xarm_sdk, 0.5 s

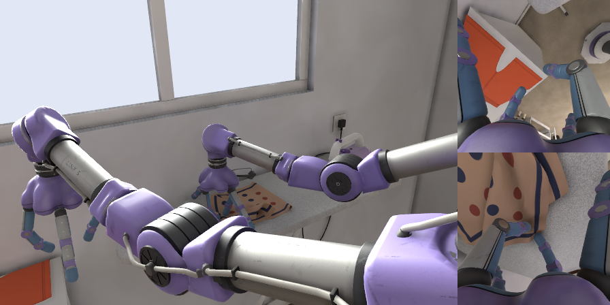R 755 -163 898, -1 1 -100, 10 100 1, 17, tips 0 -22 178, 143 0 160, 0 14 179, -145 0 159. L 800 300 1043, 7 0 -100, -35 -94 -3, 60, tips 0 40 179, 145 0 158, 0 -39 179, -145 0 158. Camera 91 510 1491, 63 -69 -36, -75 -66 -4
right.set_servo_cartesian([755.1, -163.3, 898.2, 179.5, -0.6, 174.3])
right.set_gripper_position(73)
right.move_thumb(0.0, -22.3, 178.3)
right.move_index(143.1, -0.1, 160.2)
right.move_middle(-0.1, 14.1, 179.0)
right.move_ring(-144.5, -0.1, 159.0)
left.set_servo_cartesian([799.9, 299.8, 1043.4, -178.5, -3.7, -20.8])
left.set_gripper_position(260)
left.move_thumb(0.0, 39.9, 179.1)
left.move_index(145.3, 0.0, 158.3)
left.move_middle(0.0, -39.5, 178.8)
left.move_ring(-145.3, 0.0, 158.3)

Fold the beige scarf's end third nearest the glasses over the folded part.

right.set_servo_cartesian([754.7, -166.0, 894.2, 179.8, -0.7, 174.3])
right.set_gripper_position(0)
right.move_thumb(0.0, -13.2, 174.3)
right.move_index(131.5, 0.3, 169.3)
right.move_middle(0.0, 2.9, 172.0)
right.move_ring(-132.7, -0.2, 168.3)
left.set_servo_cartesian([800.2, 299.4, 1043.3, -178.5, -3.7, -20.8])
left.set_gripper_position(262)
left.move_thumb(0.0, 39.7, 178.3)
left.move_index(146.3, 0.0, 157.6)
left.move_middle(0.0, -40.2, 179.0)
left.move_ring(-146.3, 0.0, 157.6)
